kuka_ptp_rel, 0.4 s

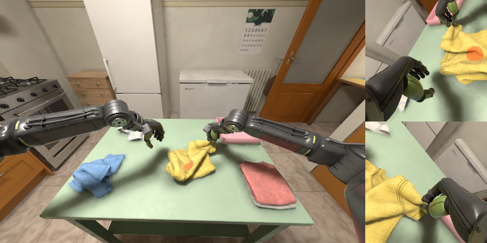R joints 84 42 -85 101 60 -64 45, 556 -128 866, 1 0 -100, 94 33 1, 0, tips 15 36 124, 21 50 126, 6 49 125, -13 47 122, -28 49 109. L joints 100 51 -95 113 77 -58 34, 489 131 920, 0 0 -100, -83 56 0, 36, tips 15 -21 124, 21 -73 125, 4 -72 125, -13 -73 122, -28 -75 109. Torso joints 320. Base. Camera 110 2 1305, 81 2 -58, 2 -100 0

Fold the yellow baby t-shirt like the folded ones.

R: PTP_REL {A1 -0.25, A2 1.91, A3 0.41, A4 0.27, A5 0.85, A6 0.59, A7 -1.75}
L: PTP_REL {A1 -0.13, A2 -0.01, A3 -0.04, A4 -0.20, A5 -0.02, A6 0.13, A7 -0.18}
L: GRIP(36.5)
